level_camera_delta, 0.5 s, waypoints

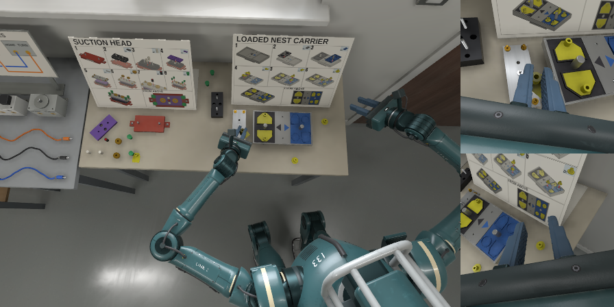R 443 880 368, -53 61 59, 75 0 66, 30. L 48 998 309, 31 57 76, 93 1 -38, 12. Base. Camera 1095, 0 98 21, 100 0 0

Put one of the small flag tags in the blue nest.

R500500500 L678481565500565500488 B500500500
